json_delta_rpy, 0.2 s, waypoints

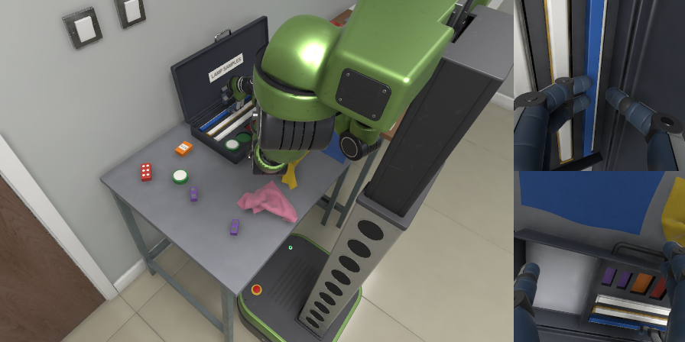R 362 -369 951, 0 0 -100, -34 94 0, 126, tips 0 -75 146, 12 74 147, -12 74 147. L 593 -187 874, 42 0 -91, 91 -2 42, 15, tips 0 16 145, 12 -16 147, -12 -16 147. Base. Camera -123 614 1761, 36 -52 -77, -78 -62 5

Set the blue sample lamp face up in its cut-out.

{"right": {"position": {"x": 0.1, "y": -0.1, "z": -0.2}, "rotation": {"roll": -0.1, "pitch": -0.1, "yaw": 0.0}, "thumb": {"thumb_x": 0.0, "thumb_y": 0.1, "thumb_z": 0.1}, "index": {"index_x": 0.0, "index_y": -0.1, "index_z": 0.1}, "middle": {"middle_x": 0.0, "middle_y": -0.1, "middle_z": 0.1}}, "left": {"position": {"x": 0.3, "y": 0.1, "z": 0.2}, "grip": 0.10, "thumb": {"thumb_x": 0.0, "thumb_y": 0.0, "thumb_z": -0.2}, "index": {"index_x": 0.0, "index_y": 1.1, "index_z": -0.4}, "middle": {"middle_x": 0.0, "middle_y": 1.2, "middle_z": -0.6}}, "base": {"forward": 0.1, "left": 0.0, "turn_left": 0.0}}
